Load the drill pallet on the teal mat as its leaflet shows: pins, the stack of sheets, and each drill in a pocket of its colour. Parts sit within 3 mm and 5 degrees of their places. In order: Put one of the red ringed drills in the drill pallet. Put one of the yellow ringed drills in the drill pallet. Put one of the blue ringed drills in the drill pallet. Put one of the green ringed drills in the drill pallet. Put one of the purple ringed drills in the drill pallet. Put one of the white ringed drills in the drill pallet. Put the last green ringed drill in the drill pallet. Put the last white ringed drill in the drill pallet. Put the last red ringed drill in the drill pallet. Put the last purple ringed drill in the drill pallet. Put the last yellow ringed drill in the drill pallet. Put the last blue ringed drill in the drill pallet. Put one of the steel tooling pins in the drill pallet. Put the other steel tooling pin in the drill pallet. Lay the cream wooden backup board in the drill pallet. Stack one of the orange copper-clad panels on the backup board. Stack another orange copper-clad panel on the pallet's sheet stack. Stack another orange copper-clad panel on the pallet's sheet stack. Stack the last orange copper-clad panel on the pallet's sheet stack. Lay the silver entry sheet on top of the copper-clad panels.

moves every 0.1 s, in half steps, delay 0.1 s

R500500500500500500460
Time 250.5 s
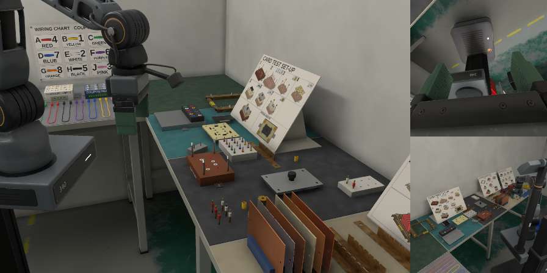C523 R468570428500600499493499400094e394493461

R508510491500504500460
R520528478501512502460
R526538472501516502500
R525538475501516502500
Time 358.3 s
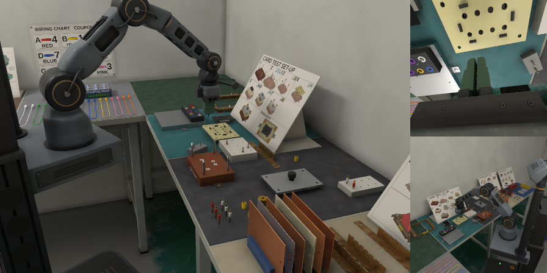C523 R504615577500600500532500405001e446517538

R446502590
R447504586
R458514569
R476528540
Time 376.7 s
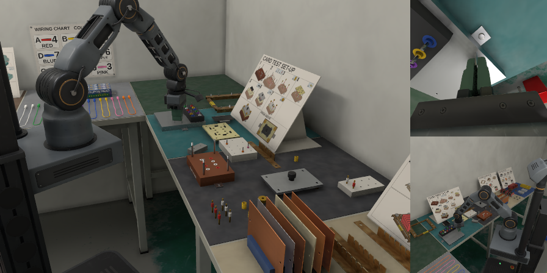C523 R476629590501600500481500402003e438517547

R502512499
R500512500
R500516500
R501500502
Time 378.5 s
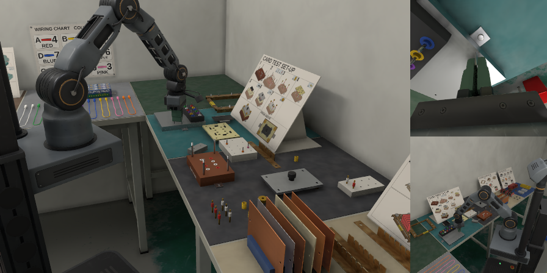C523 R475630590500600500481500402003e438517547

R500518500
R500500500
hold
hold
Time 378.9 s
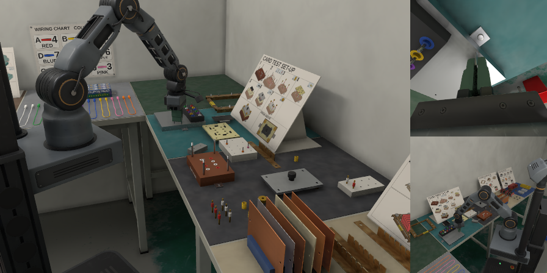C523 R475630590501600500481500402003e438517547

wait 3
R500500500
hold
hold
R503498501
hold
R503498501
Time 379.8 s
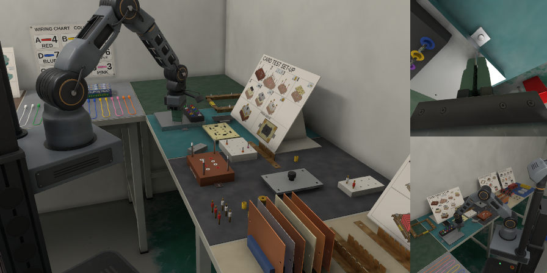C523 R476629590501600500481500402003e438517547

hold
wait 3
R500504500
R500506500
R500508500
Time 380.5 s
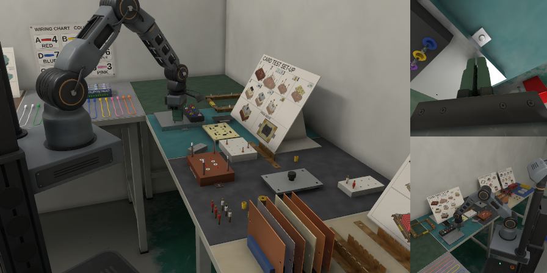C523 R476630590501600500481500402003e438517547

R500508500
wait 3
R500506500
R502506499
R499506498
hold
R497506499
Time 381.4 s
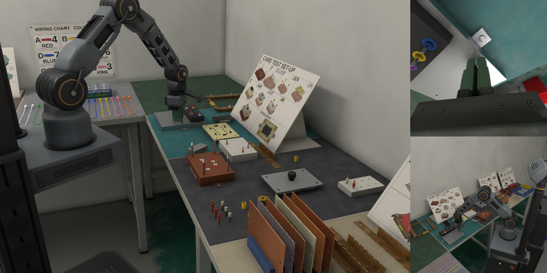C523 R476630590501600500481501402003e438517547

R496506501
hold
R499508503499500503500
hold
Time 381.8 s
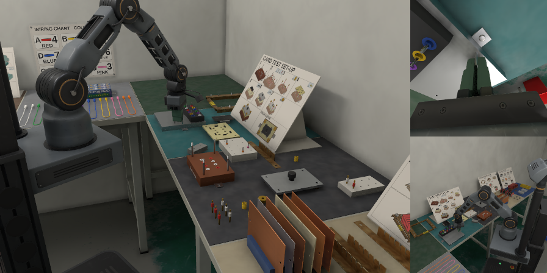C523 R476630590501600500480500402003e438517547

R500506500
R502506499
R504506501
R504506499
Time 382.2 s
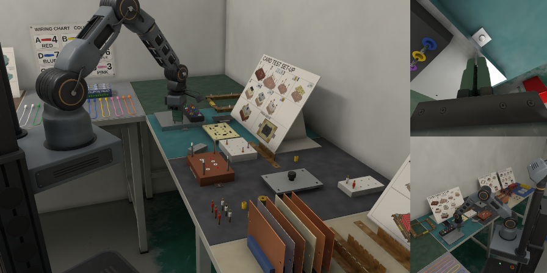C523 R476630591500600500481500402003e438517548

R502508495
hold
R501506496
R500506494
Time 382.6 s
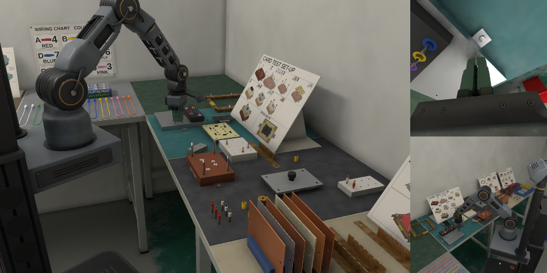C523 R476630590501600500481500402003e438517547

R497506492
hold
R494506496
R493508498
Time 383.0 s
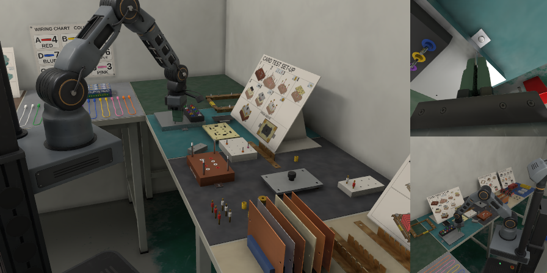C523 R476630590501600501481501402003e438517547

R493508498
R493508498
R494506500
R495508504
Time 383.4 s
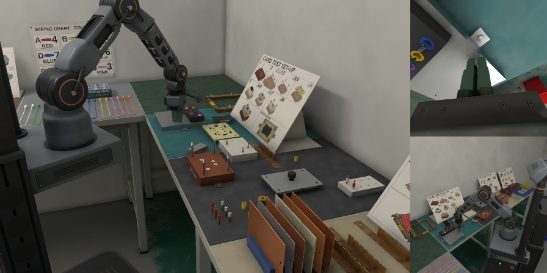C523 R476630590501600500480500402003e437517547

R498508505
R498508505
R498506505
R502506506
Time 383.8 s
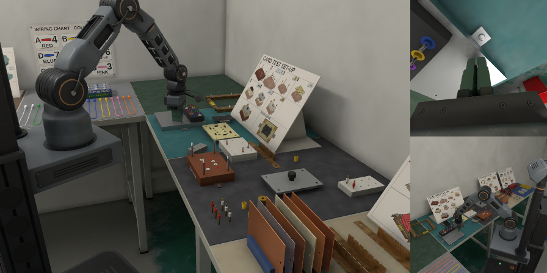C523 R475630590501600499480500402003e438517548

R504506505
R505508502
R505506502
R506506504
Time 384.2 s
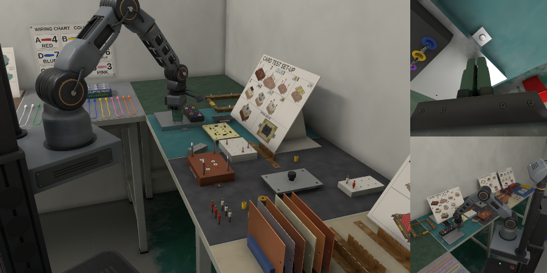C523 R476630591500600499481499402003e438517548

R507506502
R506506498
R503506497
R500506494
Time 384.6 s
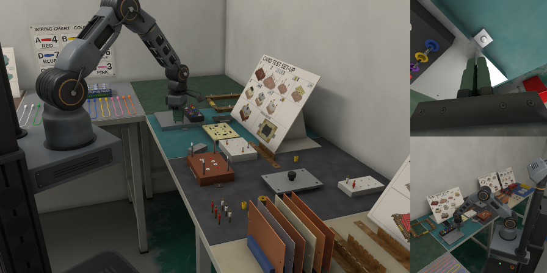C523 R477630591500600500481500402003e438518548

R499506492
R497506491
R496506493
R494506496
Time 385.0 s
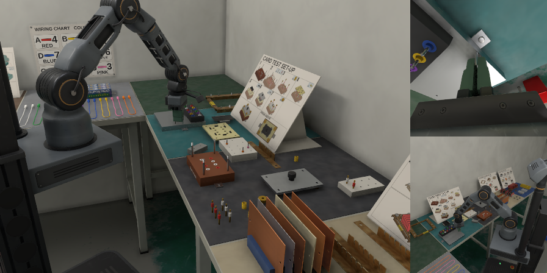C523 R476630590500600500480500402003e438517547

R493506498
R494508500
R494508502
R495508504
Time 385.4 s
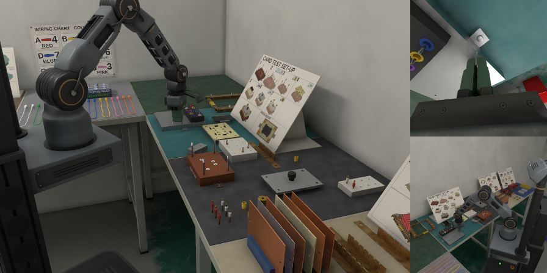C523 R476630590500600500481500402003e438517547

R496506506
R498506505
R499508504
R501508504
